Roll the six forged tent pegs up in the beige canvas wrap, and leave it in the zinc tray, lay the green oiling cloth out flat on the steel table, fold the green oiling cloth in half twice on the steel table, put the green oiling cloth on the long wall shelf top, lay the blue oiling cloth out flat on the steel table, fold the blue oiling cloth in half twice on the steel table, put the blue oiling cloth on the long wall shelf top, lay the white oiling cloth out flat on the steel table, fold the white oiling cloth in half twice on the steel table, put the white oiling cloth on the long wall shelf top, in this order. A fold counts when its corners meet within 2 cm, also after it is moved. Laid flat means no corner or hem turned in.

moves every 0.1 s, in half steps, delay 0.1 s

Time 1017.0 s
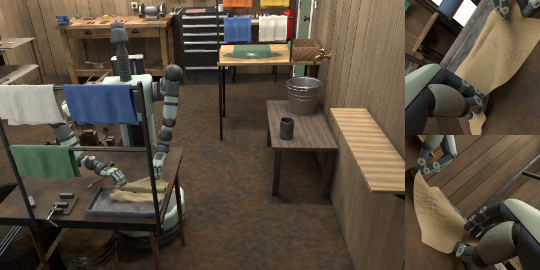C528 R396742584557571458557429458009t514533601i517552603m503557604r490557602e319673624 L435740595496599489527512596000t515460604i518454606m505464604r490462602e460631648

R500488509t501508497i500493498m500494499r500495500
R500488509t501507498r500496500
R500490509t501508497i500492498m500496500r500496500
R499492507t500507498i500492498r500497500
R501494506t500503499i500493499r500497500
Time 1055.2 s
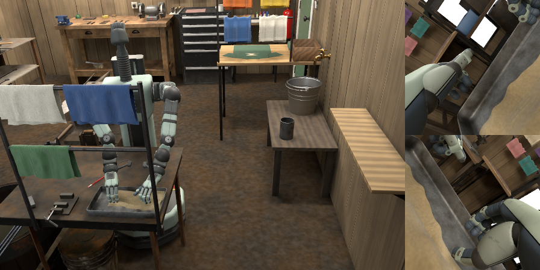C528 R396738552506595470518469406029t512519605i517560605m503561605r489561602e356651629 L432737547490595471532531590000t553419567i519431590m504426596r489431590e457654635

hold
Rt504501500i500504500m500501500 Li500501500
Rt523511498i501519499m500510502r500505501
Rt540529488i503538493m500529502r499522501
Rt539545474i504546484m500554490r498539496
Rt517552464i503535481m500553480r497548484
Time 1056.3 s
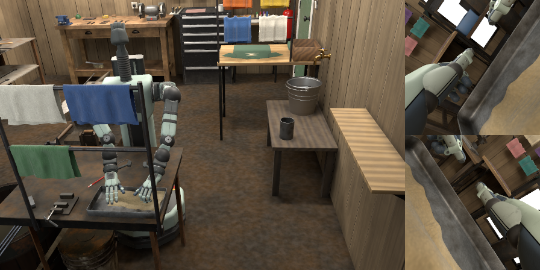C528 R396738552506595470518469406023t550586562i522616586m504627588r486617587e356651629 L432737547490595471532531590000t554419567i520433588m504429594r489434589e457654635

Rt503496504i498460503m500455509r502464509
Rt504495503i499468494m500458499r503457500
Ri500485494r502468493
Ri500494496m500491497r501485493
Rt501499501m500495497
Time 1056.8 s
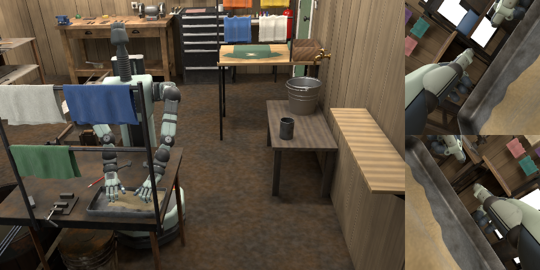C528 R396738552506595470518469406000t553581566i520570589m504574595r489568591e356651629 L432737547490595471532531590000t554419567i520433588m504429594r489434589e457654635

hold
R498502501 L498500501
R498504501 L498502501
R498510504 L499510498
R498518505 L501518497
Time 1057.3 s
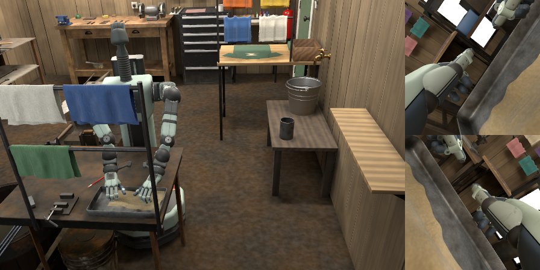C528 R396738552506595470518469406000t554580567i520568588m504571593r489566589e356651629 L431738546490595471532531590000t554419567i520433588m504429594r489434589e457655635

R499526507 L501524497
R498528505 L501526497
R498526505 L500526500
R500524504 L500524500
R500522504 L499522503
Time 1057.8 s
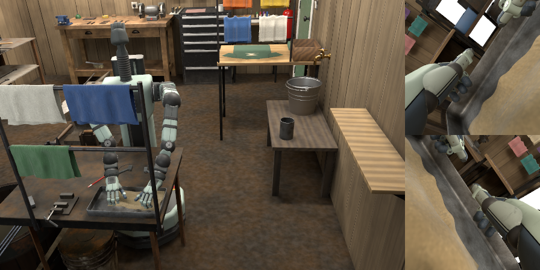C528 R396745553506595470518469406000t554580567i520568588m504571593r489566589e357657628 L432745545490595471532531590000t554419567i520433588m504429594r489434589e456662633

R498520504 L499522503
R498516504 L498518504
R499514503 L498512504
R500508504 L500506504
R499502507 L499504507
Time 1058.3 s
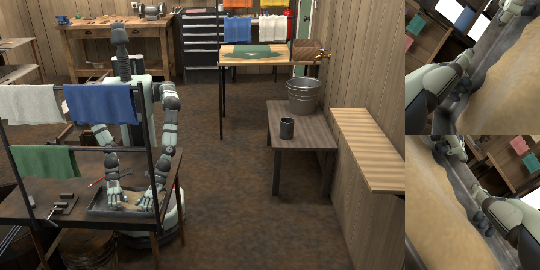C528 R396750554506595470518469406000t554580567i520568588m504571593r489566589e358660627 L432750545490595471532531590000t554419567i520433588m504429594r489434589e456665633

R500500512 L500500509
R500500512 L501498513
R499500514 L501498518
R500500516m501499501 L501498522
R501500518 L502498524
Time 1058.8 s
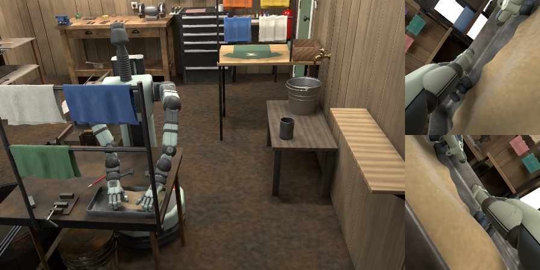C528 R397751556506595470518469407000t554580567i520568588m504571593r489566589e358659627 L432750548490595471532531590000t554419567i520433588m504429594r489434589e457664633

R501500518 L501498522
R501500513 L501500518
R500500509 L500500512
R499502507 L499498507
Rm499498500
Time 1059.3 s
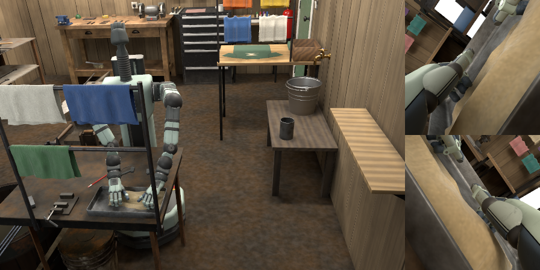C528 R397750559506595470518469407000t554580567i520568588m505572593r489566589e358658628 L433750552490595471532531590000t554419567i520433588m504429594r489434589e458661634

hold
hold
hold
Rm500497501
hold
hold
hold
hold
Rm500497500
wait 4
Rm501498500
hold
hold
hold
Rm500499500
hold
hold
hold
Rm499499501
hold
hold
hold
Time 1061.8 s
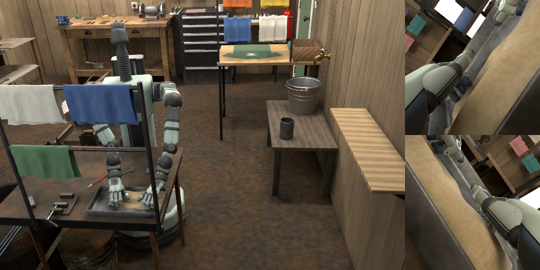C528 R397750559506595469518469407000t554580567i520568588m504570593r489566589e358658628 L433750553490595471532531590000t554419567i520433588m504429594r489434589e458660634

hold
hold
hold
hold
hold
Rm500500501
hold
hold
hold
hold
Rm501500501
hold
hold
Rm500500501
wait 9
Rm499500501
hold
hold
L499498503
R498502504 L498498505
R498502505m500501501 L499498510
R498502508 L500498512
R500500512 L501500513
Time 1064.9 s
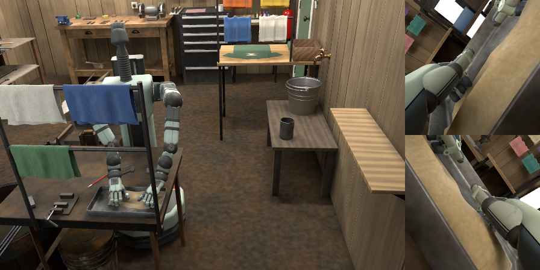C528 R397750560506595469518469407000t554580567i520568588m504571593r489566589e358657628 L433750554490595471532531590000t554419567i520433588m504429594r489434589e458660634

R500500512m501498501 L502498515
R500500512m501497500 L501498518
R500502512 L501498518
R500502512m500497500 L501498518
R500502512 L500498516e511500503
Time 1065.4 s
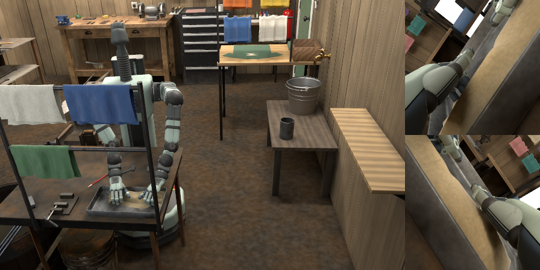C528 R397751562506595469518469407000t554580567i520568588m504572594r489566589e359656628 L433750558490595471532531590000t554419567i520433588m504429594r489434589e460657635

R500502512m500497500 L500500516
R500502512i500499500 L501498513
Rm500497500 L500498509
R499502507
L498500505
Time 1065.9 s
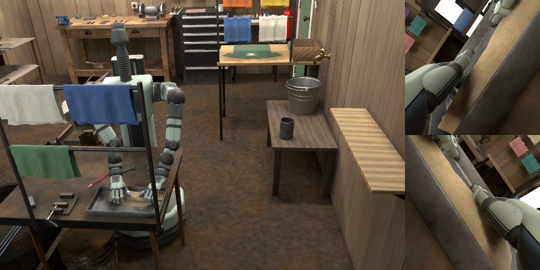C528 R397750564506595469518469407000t554580567i520568588m504571593r489566589e359656629 L434750561490595471532531590000t554419567i520433588m504429594r489434589e462656636

hold
hold
hold
hold
Lr500501501
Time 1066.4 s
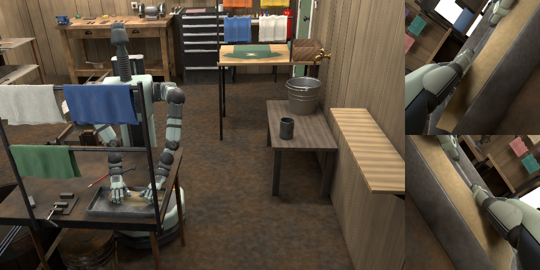C528 R398750564506595469518469407000t554580567i520568588m504571593r489566589e359656629 L434750561490595471532531590000t554419567i520433588m504429594r489434589e462656636

R500502504 L498498505
R499502507i499500500 L498498508
R500502509 L499498510
R501502511 L499498510
R501502511 L500500512r500500499
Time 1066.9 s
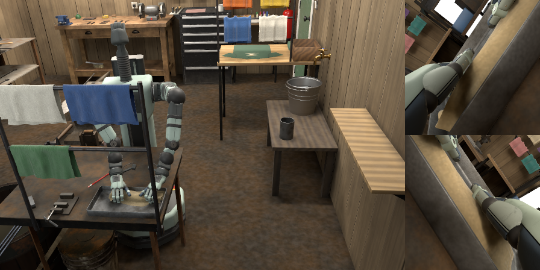C528 R398750565506595469518469407000t554580567i519568588m504571593r489566589e359655629 L434750562490595471532531590000t554419567i520433588m504429594r489435589e462655636

R501502511 L499500510
Ri501499500 L498498508
R501502506i501498500 L499498507
R501500506 L498498505m500501499
Rr500499500 L499496503
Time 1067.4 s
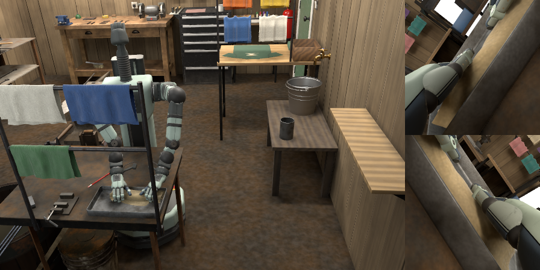C528 R398750566506595469517469407000t554580567i519569588m504570593r489566589e359655629 L434750564490595471532531590000t554419567i520433588m504429594r489435589e462655637

R500498504i500497499 L498496501
R498498501 L498494497
R499496494 L498494492m500500501
R497494483 L497494483
R494494473m500501500 L498494476
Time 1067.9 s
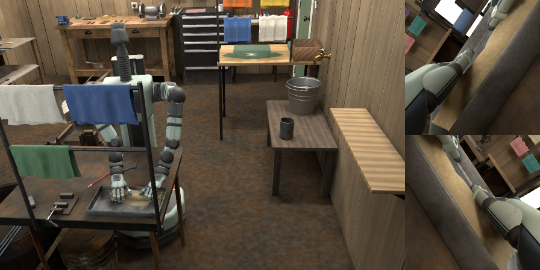C528 R398750566506595470518470406000t554580567i519567588m504569593r489565589e359655629 L433750563490595471532531590000t554419567i520433588m504429593r489435589e462655636

R491494468i500501500m500502500 L497492470
R493492467i500501501 L496492468
R493490472 L496492472
R494488478 L499488478
R493480483 L499480482
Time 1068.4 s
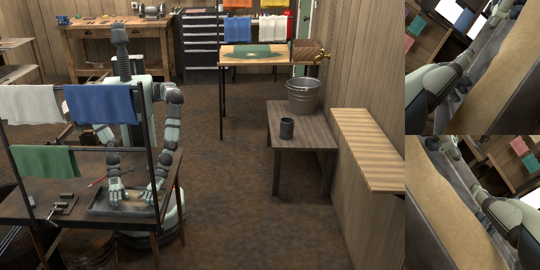C528 R397749557506595470518470406000t554580567i519567588m504570593r489565589e358657628 L433748555490595471532531590000t554419567i520433588m504429594r489435589e460657635

R490472487 L501472486
R487462489 L503460489
R486456492 L501452490
R488454495 L502452495
R489458497 L502458496
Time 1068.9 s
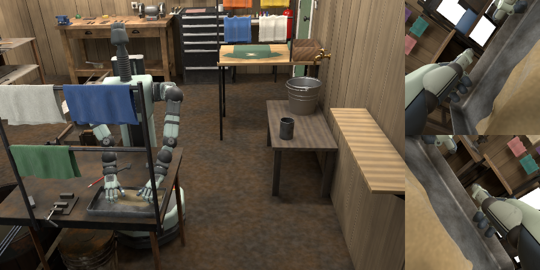C528 R394740554506595470518469406000t554580567i519567588m504571593r489565589e355650629 L433739551490595471532531590000t554419567i520433588m504429594r489435589e459652637

R490468499 L503468498
R493480499 L500480500
R496490500
L498496501
hold
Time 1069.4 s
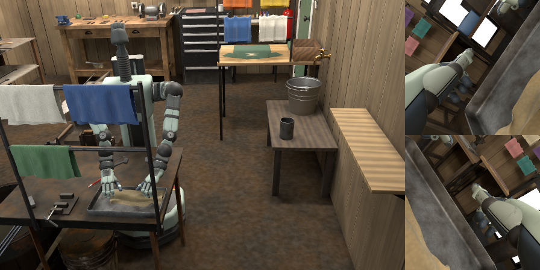C528 R392734553506595470518469406000t554580567i519567588m504571593r489565589e353646630 L434733550490595471532531590000t554419567i520433588m504429594r489435589e460649638

R499498503
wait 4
R498498504
hold
hold
hold
R497494502500498500500 L499496503
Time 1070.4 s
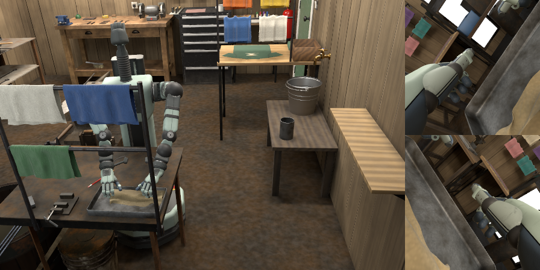C528 R392734553506595470518469406000t554580567i519567588m504571593r489565589e353646630 L434733550490595471532531590000t554419567i520433588m504429594r489435589e460649638

R491488505497496499500 L499494503
R483480510496492498500 L498488505503500498500
R478474515496488498500 L498482508505500497500
R472470520495484498500 L498478508507500496500
R465470524495482498500 L499480507510498497500
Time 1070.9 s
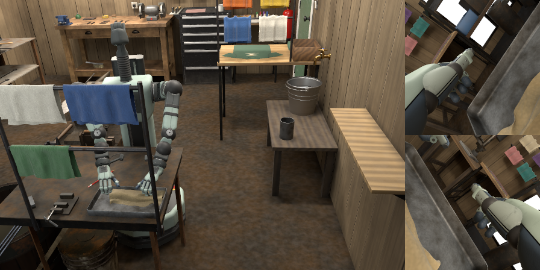C528 R389730555509594468524467409000t554580567i519567588m504571593r489565589e349642631 L434731551491596474533528590000t554419567i520433588m504429594r489435589e459647639

R465478527494480497500 L499482507510498497500
R466488529494478497500 L498484508510500497500
R466496533493478495500 L498486508510500497500
R465500536493478495500 L499488507510500497500
R464502539493476495500 L499490507508500498500
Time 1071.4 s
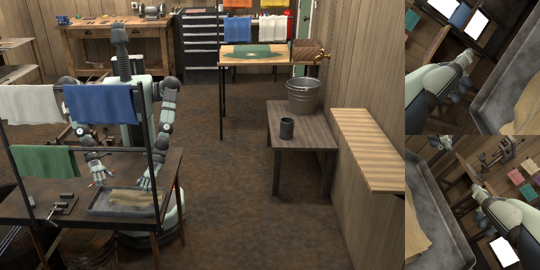C528 R379726564519591464541460418000t554580567i519567588m504571593r489565589e334635634 L434727553495598483533517593000t554419567i520433588m504429594r489435589e457642640

R468502541493476495500 L499490507508500498500
R473502541493480495500 L499492507507500496500
R475502537495482496500 L501494506505500497500
R483502526496488498500 L501498506503500498500
R490502515496492498500 L500498504
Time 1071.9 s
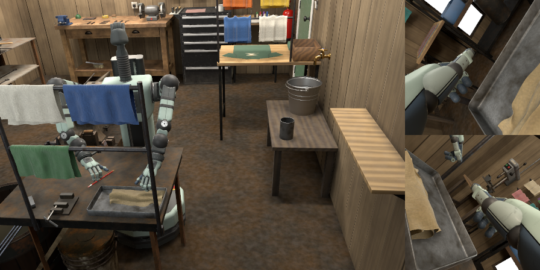C528 R372727573528589463553454429000t554580567i519567588m504571593r489565589e323637634 L434725554497599489533511594000t554419567i520433588m504429594r489435589e455640641

hold
R500500504
hold
R499498503
hold
hold
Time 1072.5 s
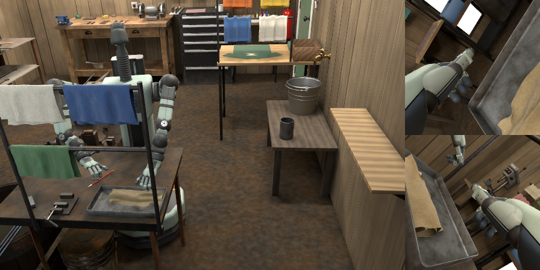C528 R372727574529588463554453430000t554580567i519567588m504571593r489565589e322638634 L434725555497599489533511594000t554419567i520433588m504429594r489435589e455640641

Lt502502502i500499502
Lt510518512i499495510m500497503r500498502
Lt505544527i499487515m500494505r500493507
Lt482567535i498485513m500486510r500485512
Lt453572524i499488506m499486508r501483510
Lt458550510m499491504r501486506
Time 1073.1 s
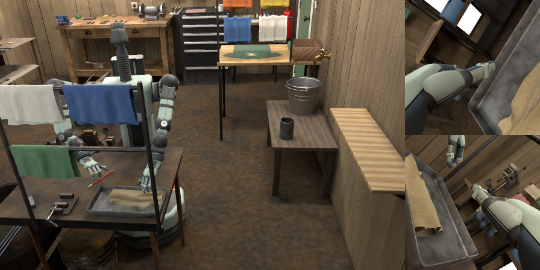C528 R372727574529588463554453430000t554580567i519567588m504571593r489565589e322638634 L434725555497599489533511594042t553472600i518416605m504418602r489422599e455640641

Lt470527499i500496499m500495501
Li500498499r500495500
Lm500498501
hold
Rt503496503i500502503
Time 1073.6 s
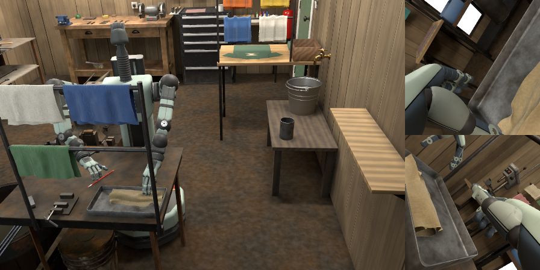C528 R372727574529588463554453430000t554580567i519567588m504571593r489565589e322638634 L434725555497599489533511594081t513510603i518414605m503410605r490410602e455640641

Rt510477515i499507511m500503504r500502502
Rt503451530i499515515m500510508r500509508
Rt476430534i499517511m499515510r500517512
Rt456434523i499510505m499514507r500520509
Rt457457508r501512504
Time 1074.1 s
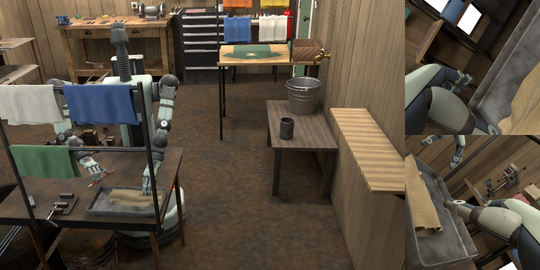C528 R372727574529588463554453430049t549523602i518586604m504584603r489580600e322638634 L434725555497599489533511594081t513510603i518415605m503410605r490410602e455640641

Rt475476498i499502500m500504501
Rt489489497r500503501
Rt495495498
hold
hold
